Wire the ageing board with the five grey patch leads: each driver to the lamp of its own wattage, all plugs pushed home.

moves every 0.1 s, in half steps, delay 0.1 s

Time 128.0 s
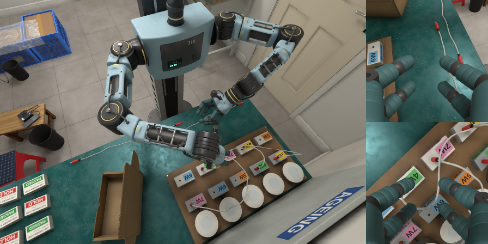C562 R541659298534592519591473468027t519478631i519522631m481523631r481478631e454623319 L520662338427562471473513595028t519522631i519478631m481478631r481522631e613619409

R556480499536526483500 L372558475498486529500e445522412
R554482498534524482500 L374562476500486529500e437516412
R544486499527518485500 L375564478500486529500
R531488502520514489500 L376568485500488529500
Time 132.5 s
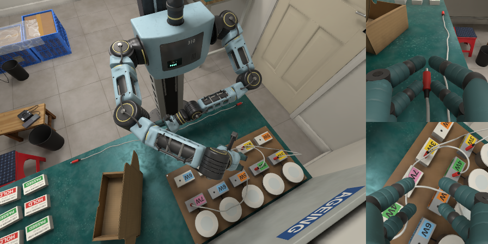C562 R553655297548581533581474447027t519478631i519522631m481523631r481478631e463624321 L473686330417536457454500589003t519509631i519491631m481488632r481512632e584656391

Lm500507498r500493498
Lm500508497
L503492503499502498500m500508497r500492498
L511482505498504493500m500509497r500492497
L526462509496508484500r500491497
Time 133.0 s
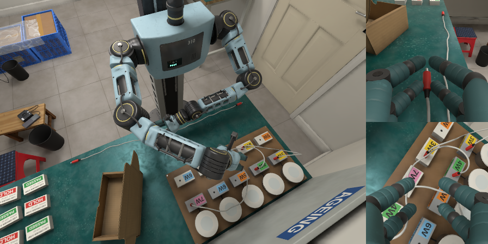C562 R553655297548581533581474447027t519478631i519522631m481523631r481478631e463624321 L473685330417537458455501589003t519509631i519491631m481488632r481512632e584655390

L546440513497514474500m500509496r500491496
L566422516495520465500m500510496r500490496e556328470
L585416515495524459500e553304481
L600420515493526457500r500489496e552330506
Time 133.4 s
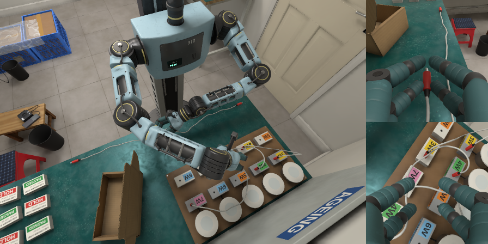C562 R553655297548581533581474447027t519478631i519522631m481523631r481478631e463624321 L482675331421549464464510593003t519509631i519491631m481489632r481512632e592634386

L608426515494528455500m500511495r500489495
R499498504 L614432517494530455500
L618438516494530455500m500512495r500488495
L621448514493530457500r500488495
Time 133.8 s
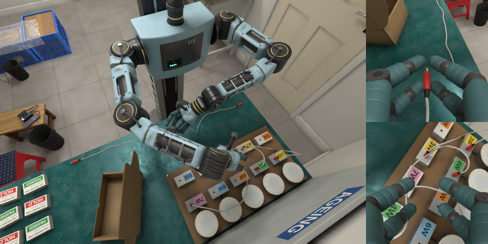C562 R553655297548581533581474447027t519478631i519522631m481523631r481478631e463625321 L500664333430566472481521596003t519509631i519491631m481489632r481511632e601617392

L623456513493530457500m500512495e533460544
L626464509494530455500m500513494r500487494e530460543
L628470508494528455500
L628476508492528454500r500486494
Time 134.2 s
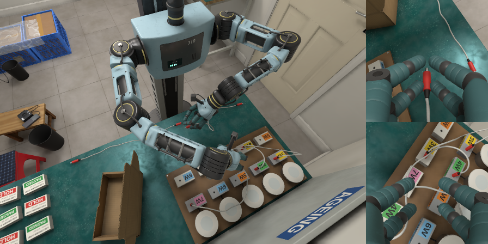C562 R553655297548581533581474447027t519478631i519522631m481523631r481478631e463625321 L518659334442578478500527596003t519509631i519491631m481489632r481511632e606611399

L631480507492528454500m500514494
L631486507492528452500
L631492505494528453500r500485493
L629498504494528453500m500515493e511478528
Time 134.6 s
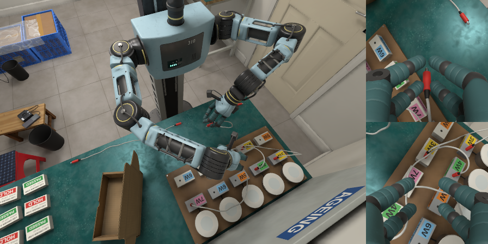C562 R553655297548581533581474447027t519478631i519522631m481523631r481478631e463625321 L542656335461590481524529593003t519509631i519491631m481489632r481511632e610608406

L629502504494528453500e512480530
L629508504492526452500r500484493e512484530
L631514505492526452500m500516493e512492530
L629522504492526452500r500484492e512496530
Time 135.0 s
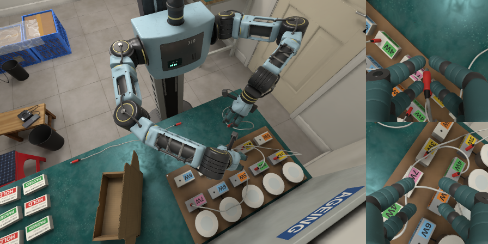C562 R553655297548581533581474447027t519478631i519522631m481523631r481478631e463624321 L563657335482597481544525586003t519509631i519491631m481489632r481511632e612605411

L628530504494528453500r500483492
L624538503494528455500
L622548502494528453500m500517492
L611562503492526454500r500482492
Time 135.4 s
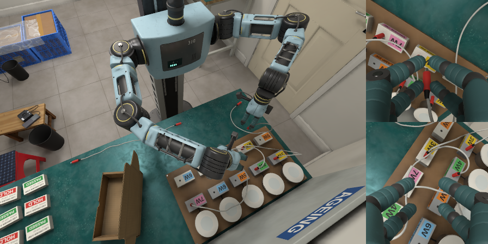C562 R553655297548581533581474447027t519478631i519522631m481523631r481478631e463625321 L581662335500598479559517579003t519509631i519491631m481489632r481511632e615606416

L599574502492526454500
L576576502492522461500m500518492r500482491
L551566502494518467500
L529548502496512478500m500518491r500481491e501508498
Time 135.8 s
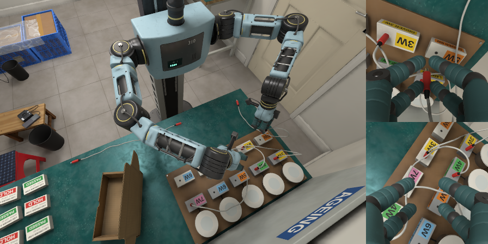C562 R553655297548581533581474447027t519478631i519522631m481523631r481478631e463625321 L597673335519595473572505569003t519509631i519491631m481489632r481511632e616610419

Lm500519491e499502496
hold
Lr500480491
Lm500520491
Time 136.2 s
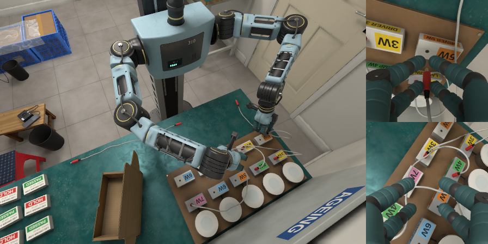C562 R553655297548581533581474447027t519478631i519522631m481523631r481478631e463624321 L599677335524593471575501566003t519509631i519491631m481489632r481511632e616610419

Lm500520490r500480490
hold
L498504501m500521490r500479490
L498522501501500498500
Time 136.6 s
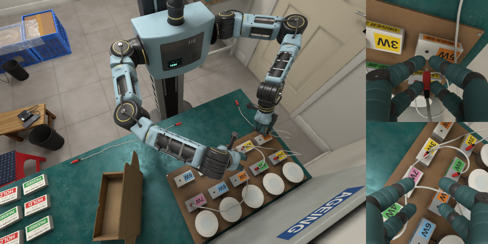C562 R553655297548581533581474447027t519478631i519522631m481523631r481478631e463624321 L599678335524593471575501566003t519509631i519491631m481489632r481511632e616610419

L496542501499500496500r500479489
L498550501m500521489
L498546501m500522489r500478489
L497536503
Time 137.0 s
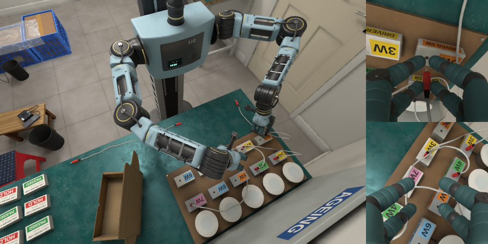C562 R553655297548581533581474447027t519478631i519522631m481523631r481478631e463624321 L599684335526592471575500566003t519509631i519491631m481489632r481511632e616613417

L497528503
L498524501
L498520501m500523488r500478488
Lr500477488
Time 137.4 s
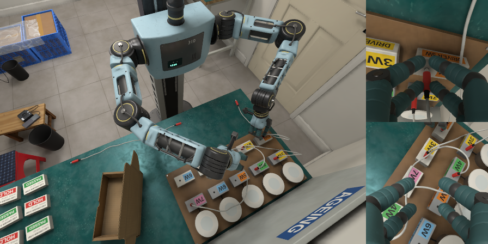C562 R553655297548581533581474447027t519478631i519522631m481523631r481478631e463624321 L599688335526592471575500566003t519509631i519491631m481489632r481511632e616615417

hold
hold
L499508502502500501500m500524488r500477488
hold
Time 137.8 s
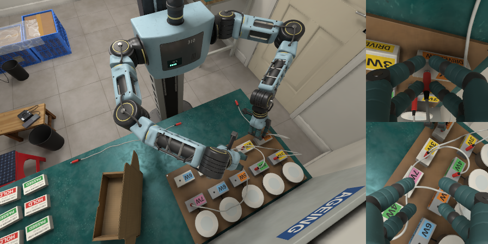C562 R553655298548581533581474447027t519478631i519522631m481523631r481478631e463624321 L599689335527592470575500566003t519509631i519491631m481489631r481510631e616615416

hold
L501506502502506501500t500495500i500505500m500508497r500493497
L503504503502512501500t500505500i500494500m500499499r500502499
L501500502502506501500t500507500m500498499r500502499
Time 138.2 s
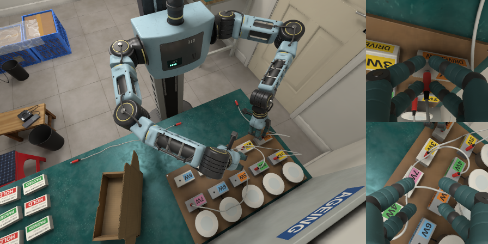C562 R552655298548581533581474447027t519478631i519522631m481523631r481478631e463625321 L599689335527592470576499565000t519507631i519492631m481489632r481511631e616615417

L500492500501496502500m500497499r500502499
L498474499503492505500m500497499r500502499
L499462498505494505500r500502500
L498466499505496505500m500498501r500502501
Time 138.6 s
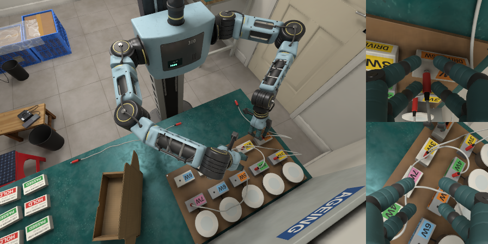C562 R553655297548581533581474447027t519478631i519522631m481523631r481478631e463624321 L599688335525592471575500566014t519515631i519485631m481486630r481514630e616614417

Lm500499501
hold
hold
hold
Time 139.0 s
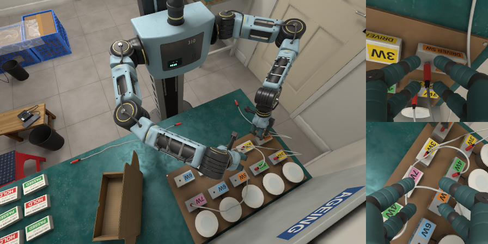C562 R553655297548581533581474447027t519478631i519522631m481523631r481478631e463624321 L599684334524593473575500567015t519515631i519485631m481484631r481515631e616614417

L502502499t500494500i500505500m500505500r500495500
L505506497
L505506497t500494500i500505500m500505500r500494500
Lt500494500i500505500m500505500r500494500
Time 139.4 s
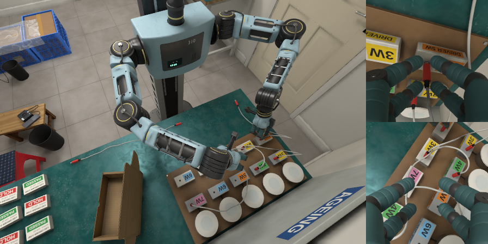C562 R553655297548581533581474447027t519478631i519522631m481523631r481478631e463624321 L600685334524593473575500567004t519509631i519490631m481489631r481510631e616614417

Lt500494500i500505500m500505500r500494500
Li500505500m500501500r500499500
Lt500494499i500505500m500500499r500500499
Li500506499
Lt500495499i500507499
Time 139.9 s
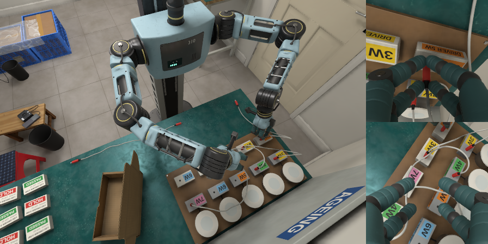C562 R553655297548581533581474447027t519478631i519522631m481523631r481478631e463624321 L600685334524593473575500567000t519504632i519492633m481489631r481510631e616614417

Lt500496498i500506497m500505498r500495498
Lt500493496i500511494m500510496r500490496
Lt500489494i500516492m500514494r500486494
Li500516492m500514494r500485494
L498502501i500516492m500514494r500486494
L498508501
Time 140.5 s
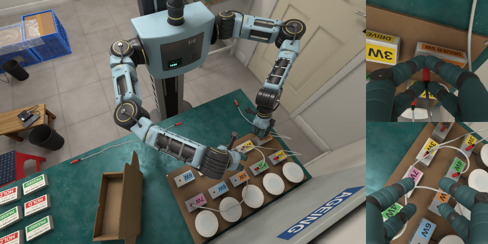C562 R553655297548581533581474447027t519478631i519522631m481523631r481478631e463624321 L600685334524593473575500567000t519504631i519493632m481490631r481508631e616614417

L498512501
L495518503e498500493
L495524503
L495528505
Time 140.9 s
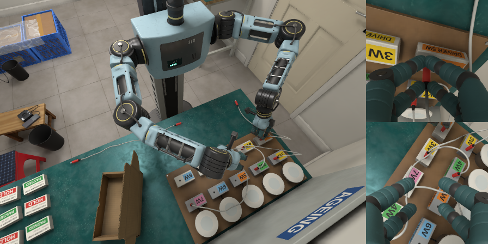C562 R552655298548581533581474447027t519478631i519522631m481523631r481478631e463624321 L600686334524593472575500567000t519504631i519493632m481491631r481508631e616614416

L496528505
L498528506t500493497i500512495m500510497r500492497
hold
L501526504t500492496i500513494m500512496r500492497
